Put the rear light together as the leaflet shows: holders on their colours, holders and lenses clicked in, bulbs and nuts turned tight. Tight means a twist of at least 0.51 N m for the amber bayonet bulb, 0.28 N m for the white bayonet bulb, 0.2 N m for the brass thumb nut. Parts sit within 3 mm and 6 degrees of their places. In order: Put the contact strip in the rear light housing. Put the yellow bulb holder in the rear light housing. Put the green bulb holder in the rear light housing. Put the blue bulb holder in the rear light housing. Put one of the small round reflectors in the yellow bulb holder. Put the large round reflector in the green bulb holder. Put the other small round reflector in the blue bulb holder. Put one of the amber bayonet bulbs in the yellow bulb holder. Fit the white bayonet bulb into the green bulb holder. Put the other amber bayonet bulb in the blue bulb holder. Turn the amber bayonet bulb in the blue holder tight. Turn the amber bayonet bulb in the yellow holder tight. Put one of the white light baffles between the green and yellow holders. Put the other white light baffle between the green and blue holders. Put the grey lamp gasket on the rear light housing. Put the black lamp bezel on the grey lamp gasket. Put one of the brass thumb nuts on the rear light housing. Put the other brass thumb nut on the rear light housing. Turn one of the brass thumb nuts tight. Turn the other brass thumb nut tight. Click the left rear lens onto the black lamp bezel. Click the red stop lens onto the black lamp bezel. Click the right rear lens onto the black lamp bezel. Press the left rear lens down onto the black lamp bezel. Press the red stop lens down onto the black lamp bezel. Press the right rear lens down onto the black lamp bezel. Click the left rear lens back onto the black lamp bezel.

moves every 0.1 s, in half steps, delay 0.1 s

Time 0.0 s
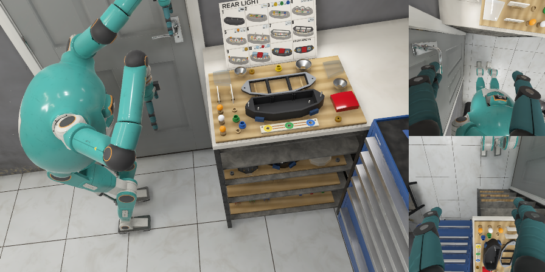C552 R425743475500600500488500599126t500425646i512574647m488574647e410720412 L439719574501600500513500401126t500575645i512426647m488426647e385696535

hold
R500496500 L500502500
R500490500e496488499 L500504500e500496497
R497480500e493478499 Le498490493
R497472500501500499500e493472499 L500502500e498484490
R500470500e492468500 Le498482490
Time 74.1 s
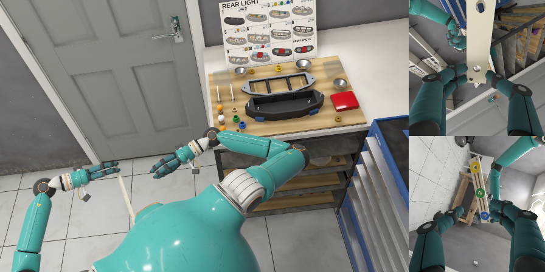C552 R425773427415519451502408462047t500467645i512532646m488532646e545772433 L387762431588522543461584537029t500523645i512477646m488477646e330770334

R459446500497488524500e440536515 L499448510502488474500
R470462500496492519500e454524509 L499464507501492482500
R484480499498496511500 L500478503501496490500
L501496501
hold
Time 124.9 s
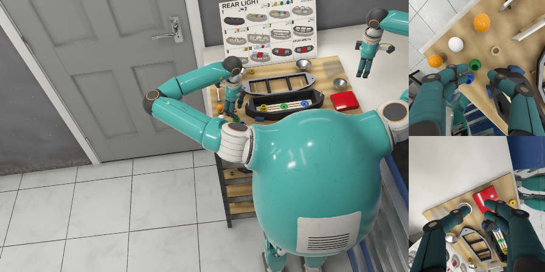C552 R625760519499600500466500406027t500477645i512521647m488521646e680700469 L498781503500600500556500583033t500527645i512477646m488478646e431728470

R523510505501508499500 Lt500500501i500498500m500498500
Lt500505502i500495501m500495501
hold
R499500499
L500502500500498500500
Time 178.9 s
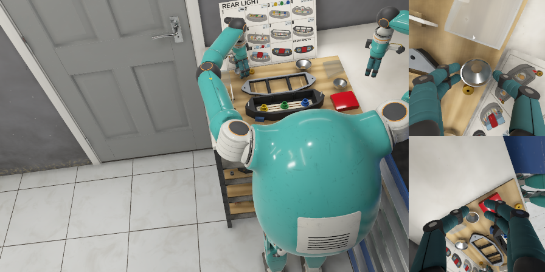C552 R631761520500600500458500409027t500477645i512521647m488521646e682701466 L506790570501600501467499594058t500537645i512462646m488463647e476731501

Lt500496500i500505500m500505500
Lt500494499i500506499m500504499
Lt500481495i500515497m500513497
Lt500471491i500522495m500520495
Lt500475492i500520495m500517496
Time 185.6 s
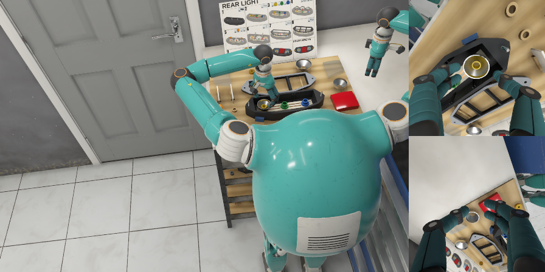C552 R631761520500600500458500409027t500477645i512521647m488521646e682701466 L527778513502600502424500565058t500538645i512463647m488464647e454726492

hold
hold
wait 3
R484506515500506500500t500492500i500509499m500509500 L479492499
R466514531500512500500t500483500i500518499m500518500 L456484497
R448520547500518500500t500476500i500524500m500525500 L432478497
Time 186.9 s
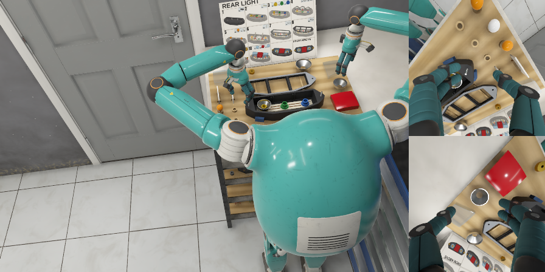C552 R611769539500600499436500423079t500452645i512547646m488547646e667705487 L500768511502600502424500565058t500538646i512463647m488464647e436719476

R430528566501526499500 L405468496
R429528567503526500500 L405466496499500501500
R427532566501526501500 L406468495
R429528567501526501500 L412472494499500501500
R430528566500526500500 L435490497
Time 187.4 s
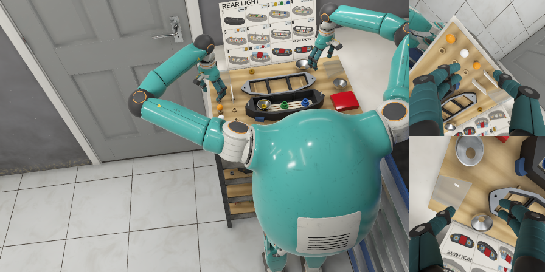C552 R591777557500600500419500442080t500451646i512548646m488548646e645710503 L474759509501600501424500565058t500538646i512463647m488464647e424712456

R434530562501526499500 L458506499499500501500
R452532545503518500500 L479508499
R473532526503510500500
R489520512
R497506503501502501500
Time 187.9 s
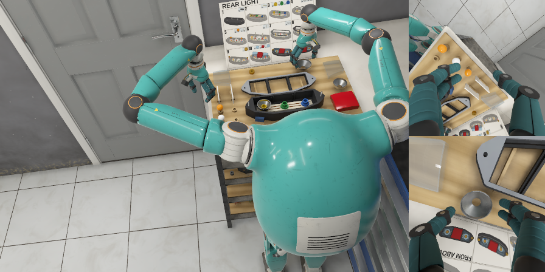C552 R578785569501600500410500456080t500451646i512548646m488548646e622719509 L466759509500600500424500565058t500538646i512463647m488464647e422710449

hold
R500500500500500500500
hold
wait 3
R501498501
hold
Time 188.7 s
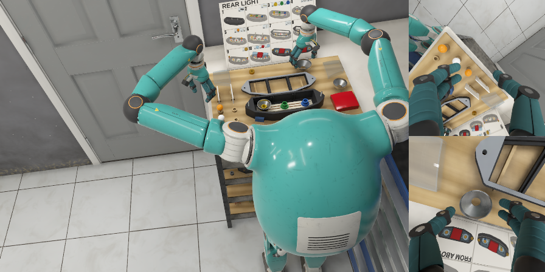C552 R578785569500600500410500457080t500451646i512548646m488548646e621719509 L466759509500600500424500565058t500538646i512463647m488464647e422711450

R500498500
hold
hold
R500508506500498500500
R500518508497498500500
R500526506e484510502
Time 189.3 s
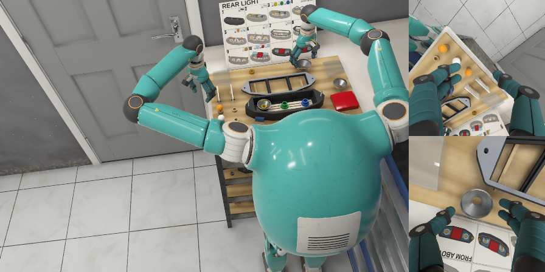C552 R578786570500600500410500456080t500451646i512548646m488548646e621720509 L466759509500600500424500565058t500538646i512463647m488464647e422710450

R500526503
R499520501 L500500500
R500516500
R500508500
hold
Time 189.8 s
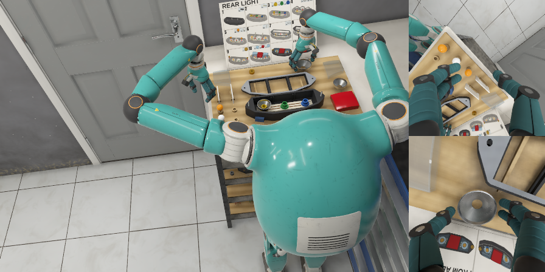C552 R578791571500600499410500456080t500451646i512548646m488548646e618723510 L466759509500600500424500565058t500538646i512463647m488464647e422711450

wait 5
Rt500506500i500495500m500495500
hold
Ri500495500m500495500
Ri500495500m500495500
Rt500504500i500495500m500495500
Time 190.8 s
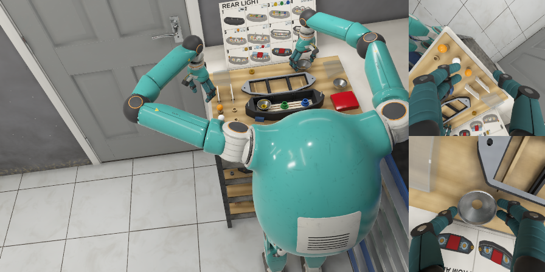C552 R578791571500600499410500456070t500456646i512543646m488543646e618723510 L466759509500600500424500565058t500538646i512463647m488464647e422711450

Rt500504500i500495500m500495500
Rt500501500i500499500m500499500
Rt500512498i500491499m500491499
Rt500523495i500482497m500483497
Rt500528493i500478496m500480496
Rt500522495i500481497m500483497
Rt500520497i500483498m500484498
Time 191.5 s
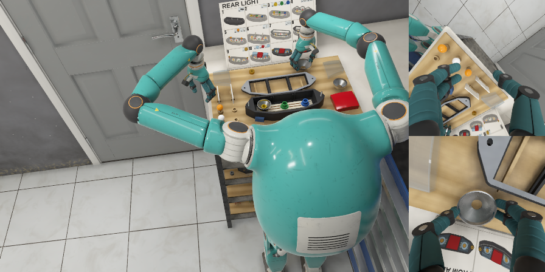C552 R578791571500600499410500456061t500461645i512539646m488538646e618723510 L466759509500600500424500565058t500538646i512463647m488464647e422711450

Rt500516498i500486499m500487499
Rt500514498i500488499m500489499
Rt500512499i500489499m500491499
R500488500t500511499
R500466500i500490499m500492499
R498444496
R495432490t500512499
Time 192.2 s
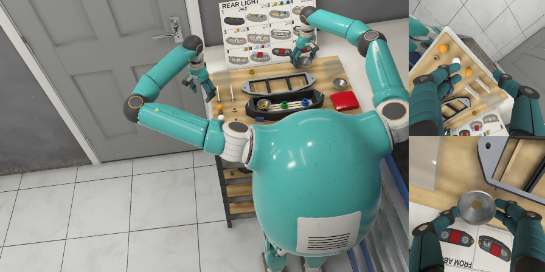C552 R578786571500600499410500456062t500459645i512539647m488538646e619721510 L466759509500600500424500565058t500538646i512463647m488464647e422711450

R485438469
R468464435e536460490
R457486411e539464490
R453496401500500500500
R451498397
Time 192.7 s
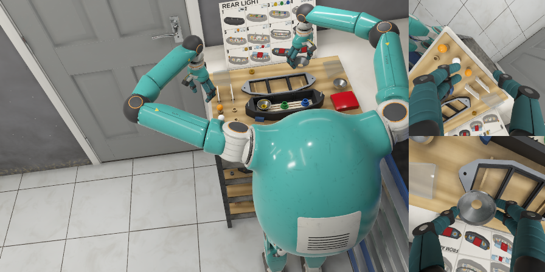C552 R571776556500600500410500456062t500459646i512539647m488538646e626711508 L466760509500600500424500565058t500538646i512463647m488464647e422711450

R450498398
R450500401e497482494
R450500401e489480498
R451500403e482482499 Le501494499
R454506402e475488501
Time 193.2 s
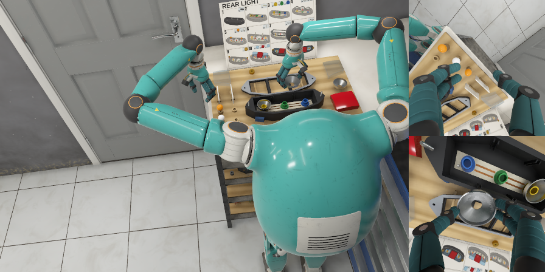C552 R557776528500600500410501456062t500459646i512539647m488538646e627705506 L466760509500600500424500565058t500538646i512463647m488464647e422710449

R461508419
R476530450
R488534478
R497516494
hold
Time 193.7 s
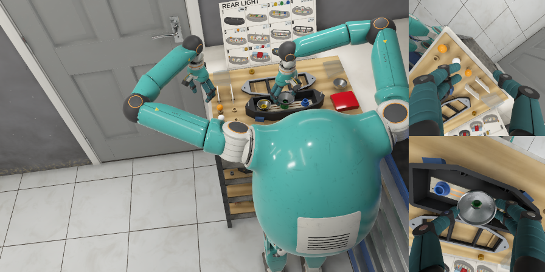C552 R550781513500600500410500456062t500459646i512539647m488538646e621706507 L466760509500600500424500565058t500538646i512463647m488464647e422710449

R500500500
hold
R500500500
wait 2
R500506503
R497512506
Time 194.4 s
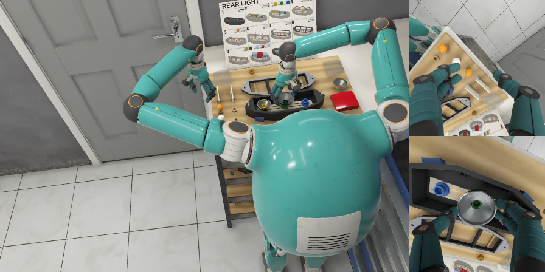C552 R550781513500600500410500456062t500459646i512539647m488538646e622706507 L466759509500600500424500565058t500538646i512463647m488464647e422710449

R499516504499500501500
R499514501
R500514500
R500514500
R500516500
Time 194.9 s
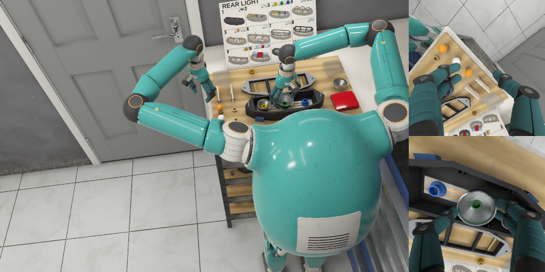C552 R549785514500600499410499456062t500459646i512539647m488538646e621708508 L466759509500600500424500565058t500538646i512463647m488464647e422710449

R500514500
R500508500
R500504500
R500502500
hold
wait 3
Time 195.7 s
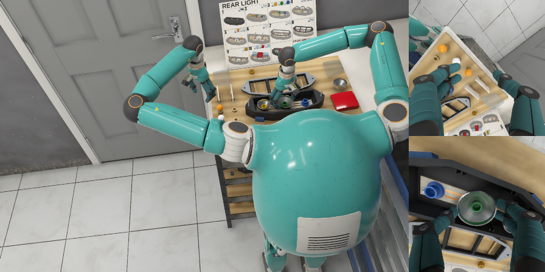C552 R549787514500600499410499456064t500458646i512540647m488539647e621710508 L466759509500600500424500565058t500538646i512463647m488464647e422710449

hold
Rt500506500i500495500m500496500
Rt500501500i500499500m500499500
Rt500499500i500502500m500502500
Rt500497500i500503500m500503500
Rt500497500i500503500m500503500
hold
Rm500503500
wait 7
R500482500
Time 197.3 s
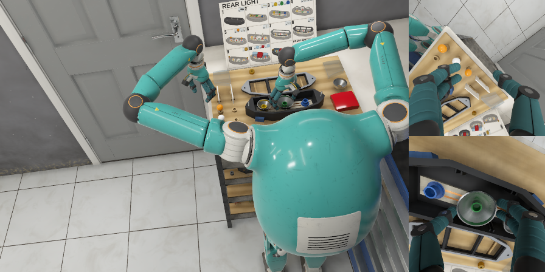C552 R549787514500600499410499456071t500455646i512543647m488543646e621710508 L466759509500600500424500565058t500538646i512463647m488464647e422710449

R500466500
R500458500
R500462500
R500476500
hold
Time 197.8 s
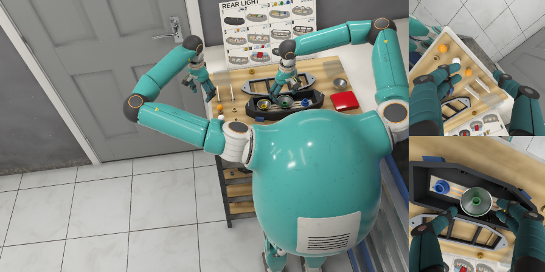C552 R549779514499600499410499456071t500455646i512543647m488543646e622706507 L466759509500600500424500565058t500538646i512463647m488464647e422710449

R500500500
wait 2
R522500509t500501500i500499500m500499500e518492495
R546502518t500504500i500497500m500497500
R570502527t500501500i500499500m500499500
R587504532
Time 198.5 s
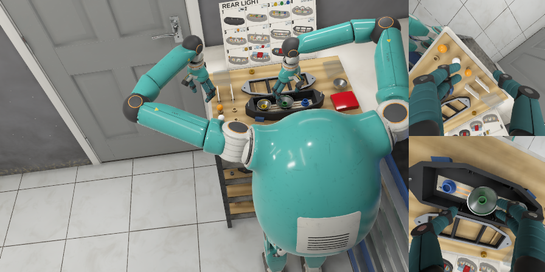C552 R554778516500600499410499456069t500456646i512542647m488543646e626705506 L466759509500600500424500565058t500538646i512463647m488464647e422710449

R596502538501500499500
R596502538e577498473
R599504538e575498469
R599502538e572502466
R599502538e565504465
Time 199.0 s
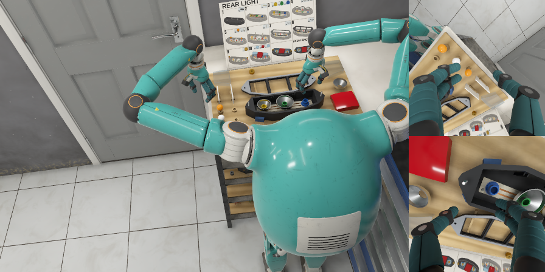C552 R580779525500600500410500456068t500457646i512542647m488542646e648706500 L466759509500600500424500565058t500538646i512463647m488464647e422710449

R598502539501500499500e557502466
R596504538
R590508535
R563520526
R534530513
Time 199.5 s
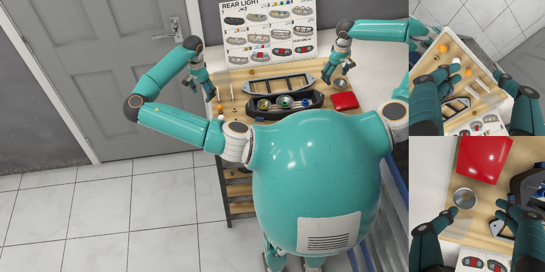C552 R606780535500600500410500456068t500457646i512542647m488542646e664707491 L466759509500600500424500565058t500538646i512463647m488464647e422710449

R514522505
hold
hold
hold
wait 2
R497510497
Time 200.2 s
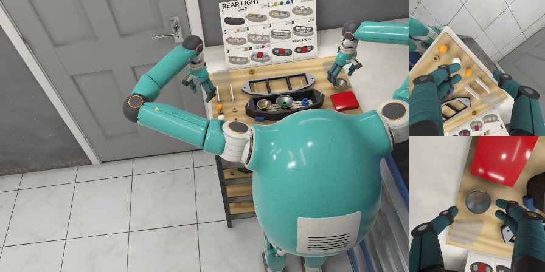C552 R611785537500600500410500456068t500457646i512542647m488542646e666710490 L466759509500600500424500565058t500538646i512463647m488464647e422710449

R496520496501500501500
R497526497
R500526497
R500522500
R500516500
